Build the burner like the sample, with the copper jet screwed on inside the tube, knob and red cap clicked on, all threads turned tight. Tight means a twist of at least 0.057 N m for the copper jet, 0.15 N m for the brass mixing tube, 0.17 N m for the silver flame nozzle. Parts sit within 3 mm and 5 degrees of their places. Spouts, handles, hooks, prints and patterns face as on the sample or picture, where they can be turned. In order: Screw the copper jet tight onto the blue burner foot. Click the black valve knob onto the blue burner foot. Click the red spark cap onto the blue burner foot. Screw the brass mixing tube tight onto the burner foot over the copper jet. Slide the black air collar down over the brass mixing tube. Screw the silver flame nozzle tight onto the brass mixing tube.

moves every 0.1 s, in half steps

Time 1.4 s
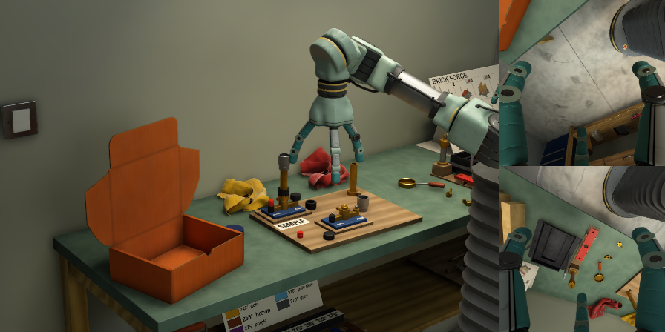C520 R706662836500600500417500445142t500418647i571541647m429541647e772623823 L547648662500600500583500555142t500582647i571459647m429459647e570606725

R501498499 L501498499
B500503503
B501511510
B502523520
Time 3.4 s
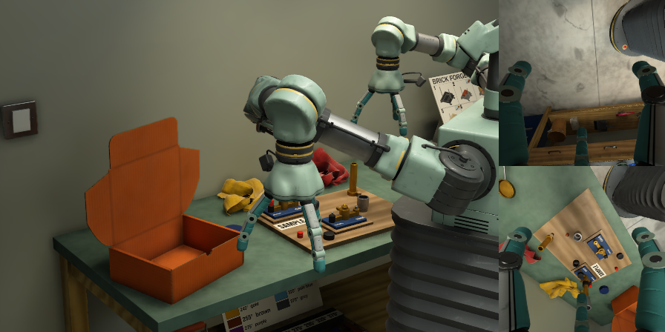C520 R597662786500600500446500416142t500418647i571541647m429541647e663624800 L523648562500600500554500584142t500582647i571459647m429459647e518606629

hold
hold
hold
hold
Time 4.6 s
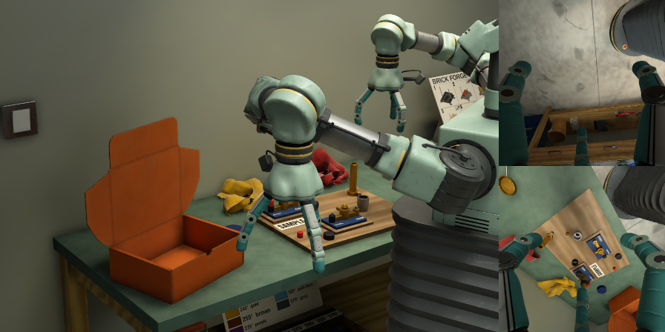C520 R596661785500600500452500412115t500434646i556532646m444532646e662622800 L522648561500600500554500584142t500582647i571459647m429459647e518607628

R496510507500432500500t500505500i489494500m511494500
R493520513500414500500t500506500i489494500m511494500
R491532516500404500500t500507500i490494500m510494500
R489540520500402500500t500508500i490494500m510494500
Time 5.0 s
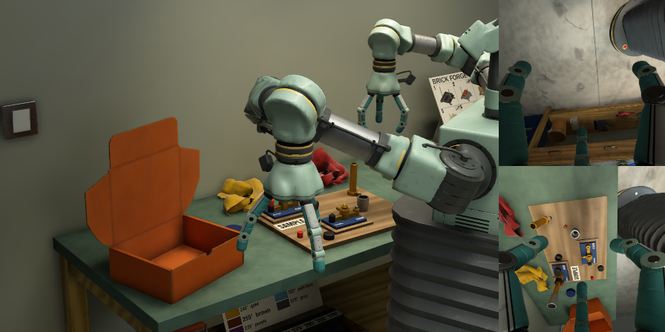C520 R594665788501600500502500400090t500441646i543525647m457525647e662622800 L523648562500600500554500584142t500582647i571459647m429459647e518607628

R488546522501402501500t500509500i490494500m510494500
R488550522500402503500t500509500i490494500m510494500
R489550520499400501500t500509500i490494500m510494500
R491552519500400500500t500511500i490494500m510494500
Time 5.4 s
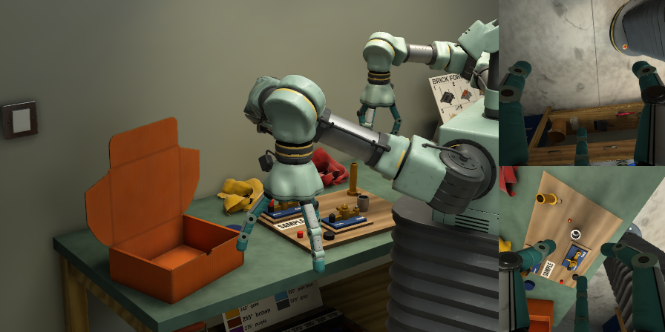C520 R592674792500600499559499419064t500453646i532518647m468518647e662625800 L522648562500600500554500584142t500582647i571459647m429459647e518607628

R491550519501400501500t500512500i490494500m510494500
R489550517501402501500t500512500i490494500m510494500
R489550517500402500500t500512500i494497500m506497500
R491550516500402500500t500512500i495497500m505497500
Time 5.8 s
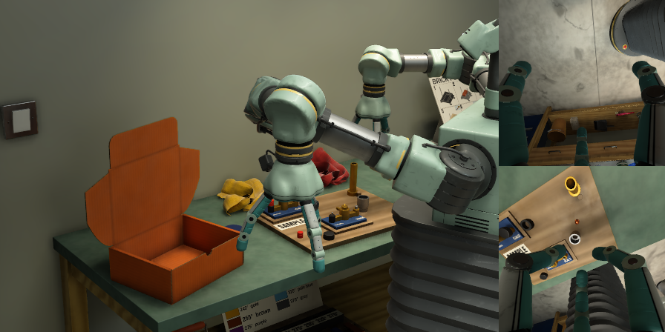C520 R590684795500600500595500468039t500468647i522512647m478513647e660627801 L523648562500600500554500584142t500582647i571459647m429459647e518607628

R492552514500400500500t500512500i496498500m504498500
R492552514500404503500t500503499i493496498m507496498
R493552513500414503500t500512495i481489491m519489491
R493552513500432500500t500503500i497498499m503498499
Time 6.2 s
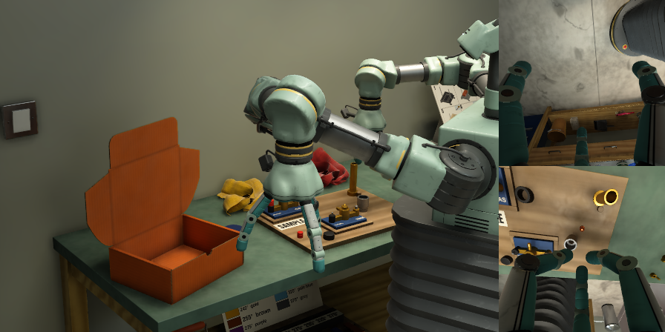C520 R588693798500600500598500519020t500477645i513508644m487508644e659630801 L522648562500600500554500584142t500582647i571459647m429459647e518607628

R495552511500458500500t500510497i491495495m509495495
R496552510500480500500t500497503i510506505m490506505
R497550509t500497502i509505504m491505504
R497550506
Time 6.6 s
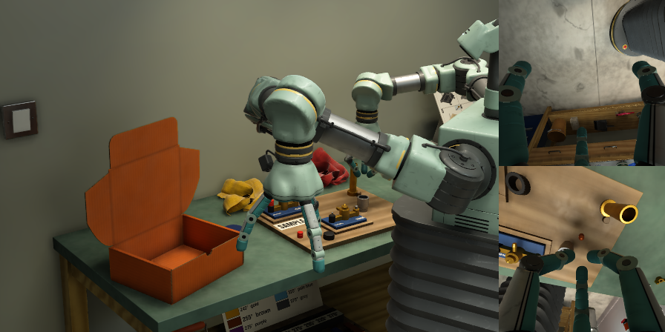C520 R587702800500600499593500537020t500480646i515508645m485508645e657634802 L522648562500600500554500584142t500582647i571459647m429459647e518606628

R499546504
R500540500
R500530500
R501520499
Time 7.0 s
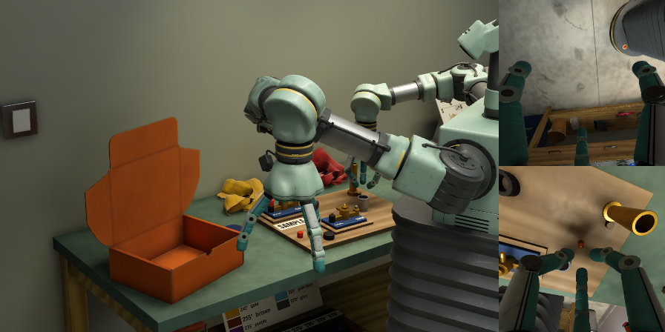C520 R586711800500600500593500537026t500479647i518511647m482511647e656638802 L523648562500600500554500584142t500582647i571459647m429459647e518606628

R501510499
hold
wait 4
R503496497
R503494497
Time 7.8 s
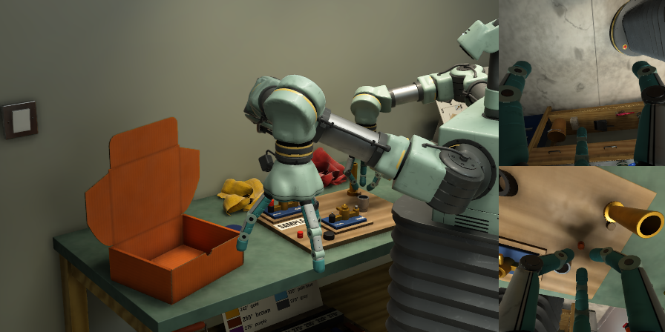C520 R587712800500600500593500537027t500479647i518511647m482511647e656639802 L522648562500600500554500584142t500582647i571459647m429459647e518606628

hold
hold
hold
R500516500e487500499
R496534502e483510500 Le500504506
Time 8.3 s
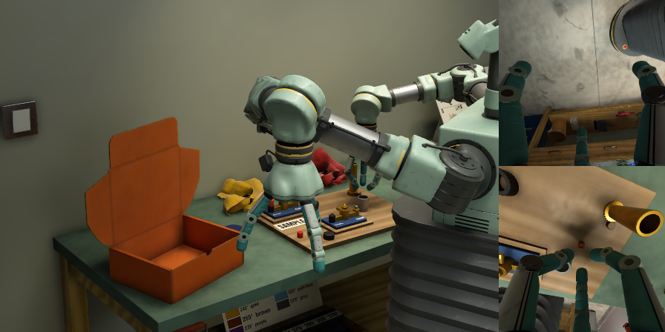C520 R587712800500600500593500537027t500479647i518511647m482511647e656639802 L523648562500600500554500584142t500582647i571459647m429459647e518607628

R497550500
R497552500
R501544499
R503530500
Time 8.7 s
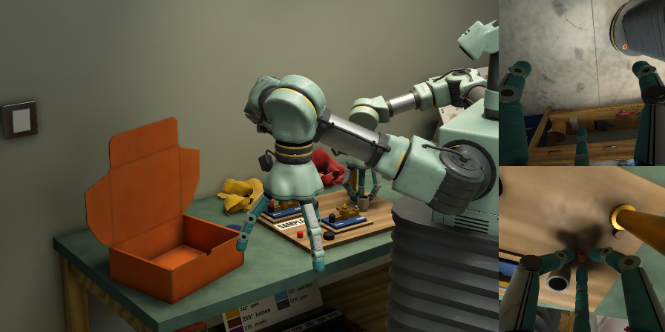C520 R586722800500600499593500537027t500479647i518511647m482511647e654643802 L522648562500600500554500584142t500582647i571459647m429459647e518606628

R503514500501500501500
hold
hold
R501496499
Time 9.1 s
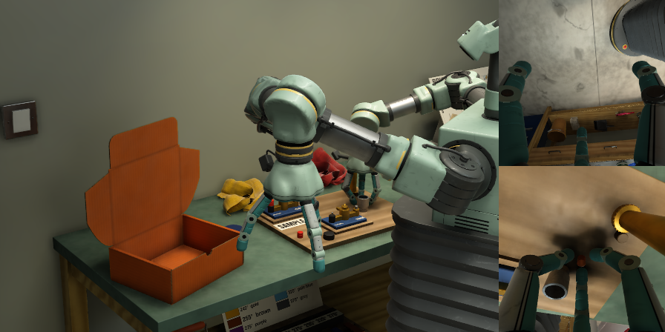C520 R586724801500600500593500537027t500479647i518511647m482511647e654644802 L523648562500600500554500584142t500582647i571459647m429459647e518606628

hold
Rt500504500i496498500m504498500
Rt500505500i495497500m505497500
R500496497500498500500t500505500
Rt500505500i495497500m505497500
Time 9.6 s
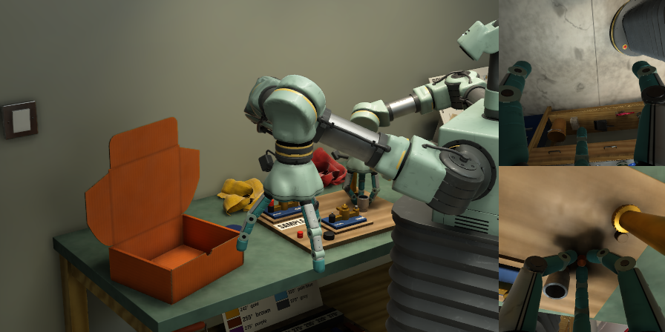C520 R586723800500600500593500537016t500484647i514508647m486508647e654644802 L523648562500600500554500584142t500582647i571459647m429459647e518607628

R501496499500496500500t500505500i495497500m505497500
Rt500505500i495497500m505497500
R503498500500496500500t500505500i495497500
Rt500503498i495498497m505498497
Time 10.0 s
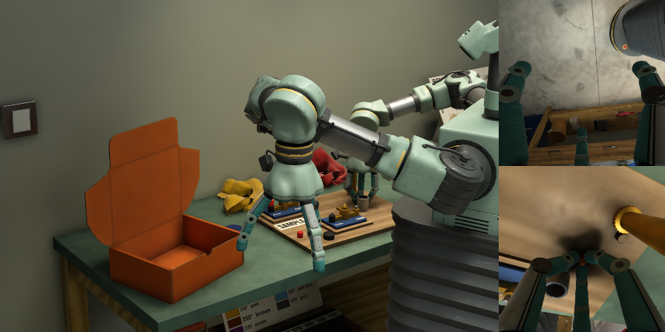C520 R586723800500600500592500539010t500488647i511506648m489506648e653643802 L522648562500600500554500584142t500582647i571459647m429459647e518607628

R503494497500498500500t500506496i490495494m510494494
R503472497500498500500t500510494i486492490m515492490
R500442497500494500500i486492491
R498412493500472500500
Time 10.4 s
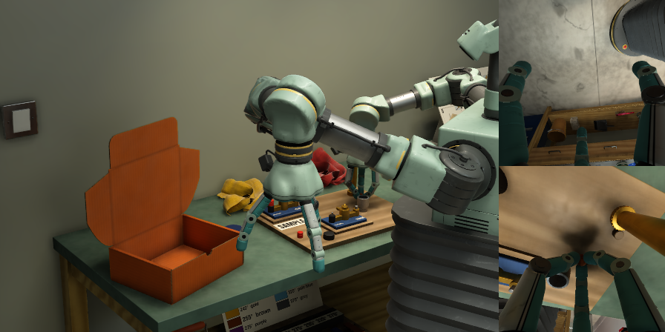C520 R586718800500600500591500542007t500488646i510505646m490506646e654641802 L522648562500600500554500584142t500582647i571459647m429459647e518607628

R495396485500442500500
R491396472500406500500
R483408459500382500500t500510495
R474432443500368500500
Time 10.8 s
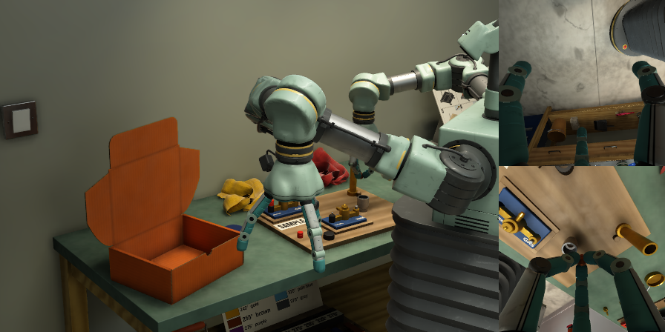C520 R583700795500600500553500584007t500488646i510505646m490506646e654632801 L523648562500600500554500584142t500582647i571459647m429459647e518606628

R467454430500362500500
R462478415500362497500
R458498408500362500500
R456518404500364500500
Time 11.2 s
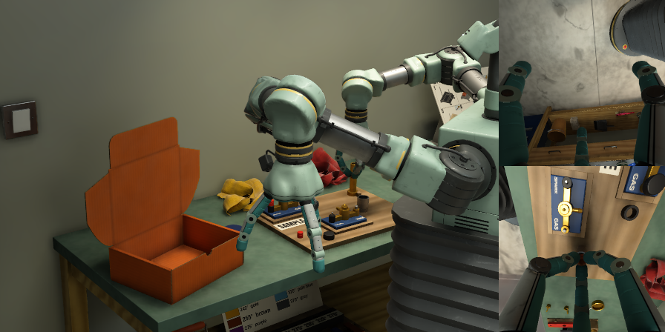C520 R576697780500600500472500596007t500488646i510505646m490506646e645626799 L522648562500600500554500584142t500582647i571459647m429459647e518607628

R459532406500364500500
R467538422500364500500
R477538443499366499500
R489530468497382500500
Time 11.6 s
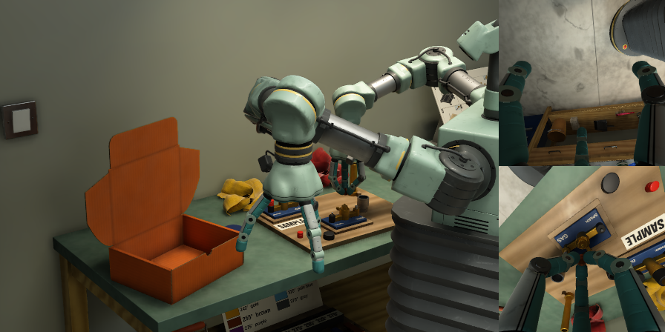C520 R570703768501600501415500552007t500488646i510505646m490506646e632626796 L522648561500600500554500584142t500582647i571459647m429459647e518607628

R497520486497404500500
R501508496499442501500
hold
hold
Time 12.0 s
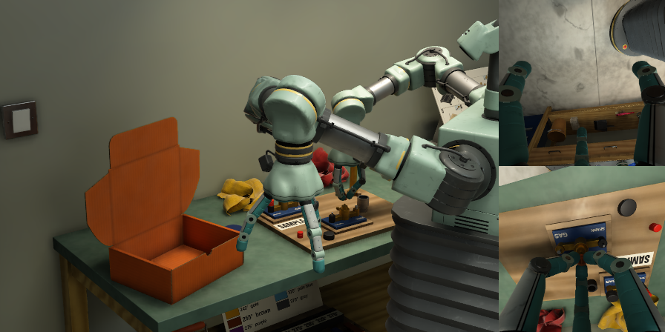C520 R570706766500600500401500510007t500488646i510505646m490506646e630626795 L522648561500600500554500584142t500582647i571459647m429459647e518606628

hold
R504498501500498500500
R506498503500496500500
R506502503500494500500
R504508501500494500500
